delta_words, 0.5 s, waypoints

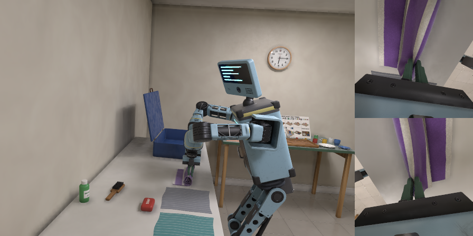R 141 605 1710, -2 100 0, -100 -2 8, 6. L 121 606 1533, -1 100 0, 100 1 -7, 9. Base. Camera 662, 1 16 99, 100 -6 0

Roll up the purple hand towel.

R left 33 down 2 away 5 tipnear 1 tipright 19 close 6 L left 33 away 3 tipnear 1 tipright 19 close 9 B500500500
